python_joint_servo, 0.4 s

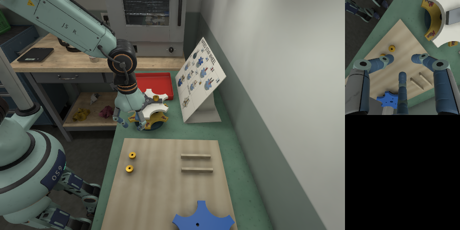R joints -12 13 115 -2 48 -4, 411 87 166, 0 -1 -100, 96 30 0, 42, tips 0 -28 146, 25 15 147, -25 15 147. Torso joints 315. Base. Camera 539 -347 631, 2 72 -70, 100 0 3
arm.servo_j([-0.215, 0.220, 2.001, -0.036, 0.843, -0.061])
arm.gripper.move(0.042)
arm.move_thumb(0.000, -0.028, 0.146)
arm.move_index(0.025, 0.015, 0.147)
arm.move_middle(-0.025, 0.015, 0.147)
torso.move(0.315)
base.move(0.000, 0.000, 0.000)

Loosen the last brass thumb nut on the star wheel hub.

arm.servo_j([-0.332, 0.285, 1.860, -0.036, 0.919, 0.978])
arm.move_thumb(0.000, -0.029, 0.146)
arm.move_middle(-0.024, 0.014, 0.146)
